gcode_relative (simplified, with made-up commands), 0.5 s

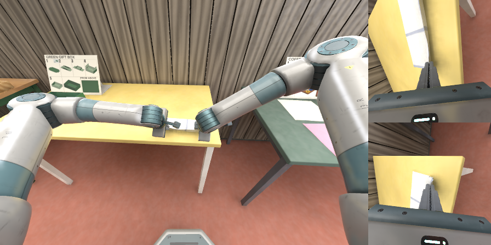R 613 -101 28, 60 -7 -79, -79 10 -61, 2. L 637 96 27, 60 -7 -79, -79 10 -61, 2. Base. Head 0 41. Camera 140 0 507, 75 0 -66, 0 -100 0

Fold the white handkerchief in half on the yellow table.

T1 G91 G1 X-10.9 Y0.6 Z-4.3 A-0.6 B-1.7 C0.0 S0.0
T2 G91 G1 X-10.7 Y1.6 Z-4.5 A-0.1 B-1.8 C-0.1 S2.7
